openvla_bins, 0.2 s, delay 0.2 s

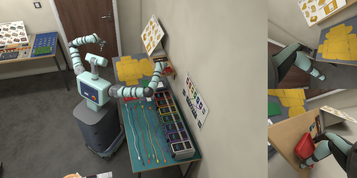R 309 -188 1940, 57 48 67, -16 -74 66, 81, tips 13 -8 104, 18 88 105, 3 87 105. L -312 -431 2047, 3 67 74, -56 63 -54, 81, tips 13 10 103, 18 -89 104, 3 -90 105. Base. Camera 1635, -3 -67 -75

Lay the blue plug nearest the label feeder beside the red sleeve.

128 122 121 128 128 128 255 128 128 128 128 128 128 128 128 128 128 128 128 128 128 128 255 128 128 128 128 128 128 128 128 128 128 128 128
